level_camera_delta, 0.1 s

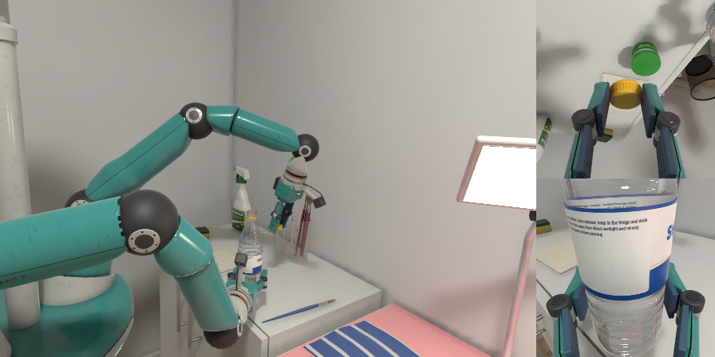R -29 403 809, 18 0 98, 98 0 -18, 59. L 42 300 918, -25 95 19, -62 0 -78, 30. Camera 488, 1 18 98, 100 -4 0

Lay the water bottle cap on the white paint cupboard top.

R500499500500500500495 L501552502500500499470
